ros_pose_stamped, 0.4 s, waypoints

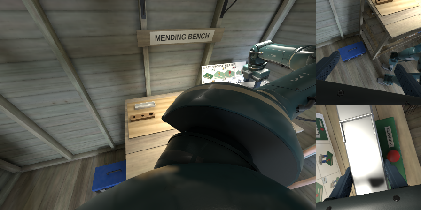R -86 -803 258, -26 -23 -94, -67 74 0, 58. L 377 246 345, 16 -67 -73, -98 -20 -2, 110. Base. Head -57 41. Camera 75 -71 577, 41 -63 -66, -84 -54 0
right_pose: {position: {x: -0.0865, y: -0.8031, z: 0.2576}, orientation: {x: 0.353, y: -0.919, z: 0.064, w: 0.164}}
right_gripper: {position: 0.0577}
left_pose: {position: {x: 0.3769, y: 0.2455, z: 0.3451}, orientation: {x: 0.718, y: -0.590, z: 0.293, w: 0.225}}
left_gripper: {position: 0.1100}
base: {forward: 0.0000, left: 0.0000, turn_left: 0.000}
head: {pan: -0.997, tilt: 0.720}

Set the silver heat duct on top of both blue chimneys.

right_pose: {position: {x: -0.0866, y: -0.8030, z: 0.2576}, orientation: {x: 0.353, y: -0.919, z: 0.064, w: 0.165}}
right_gripper: {position: 0.0679}
left_pose: {position: {x: 0.3771, y: 0.2459, z: 0.3450}, orientation: {x: 0.718, y: -0.590, z: 0.294, w: 0.225}}
